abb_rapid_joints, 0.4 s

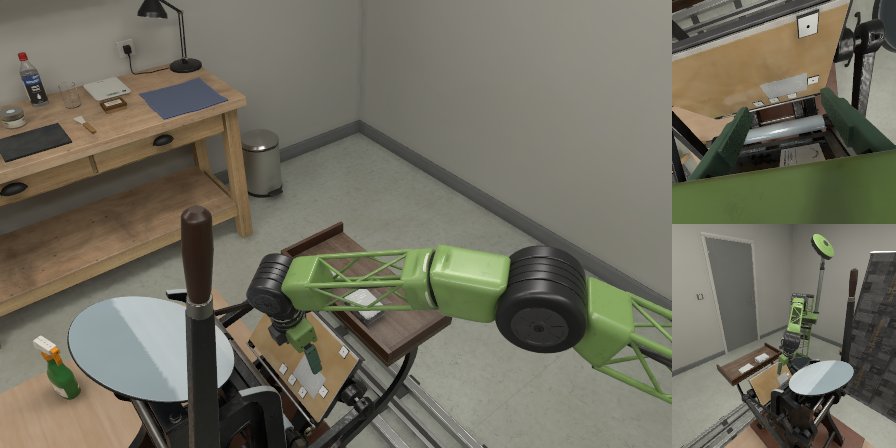R joints -6 68 42 -10 76 -54, 1136 77 1062, -10 -17 -98, -89 45 1, 92. Torso joints 825. Base. Camera 751 706 2006, 34 -70 -62, -90 -43 0
MoveAbsJ [-6.2,68.3,42.1,-9.5,76.3,-54.1], vmax, fine, tool0;
g_MoveTo 92.3;
Set_torso [824.6];
Set_base [0.0,0.0,0.0];

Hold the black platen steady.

MoveAbsJ [-7.2,71.7,40.0,-12.9,77.1,-52.0], vmax, fine, tool0;
